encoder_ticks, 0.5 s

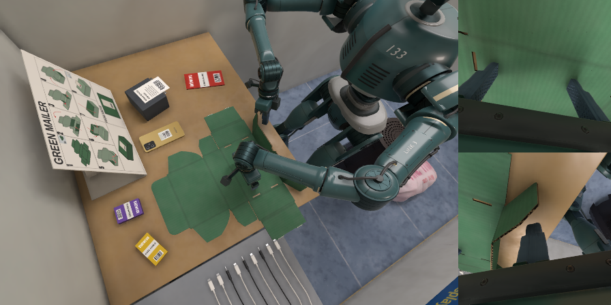R joints 77 33 -94 113 -100 67 -50, 371 -24 48, -2 31 -95, -76 -62 -18, 0. L joints 84 26 -104 71 -82 78 -128, 516 147 16, -15 -2 -99, 14 -99 0, 104. Torso joints 427. Base. Camera 709 345 766, -20 -36 -91, -94 33 7
2927,2419,975,3333,911,2806,1479,0,3006,2338,866,2858,1110,2937,597,104,427,0,0,2048

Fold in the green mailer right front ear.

2921,2425,976,3312,939,2806,1429,0,2990,2330,861,2842,1111,2930,587,104,426,0,0,2048
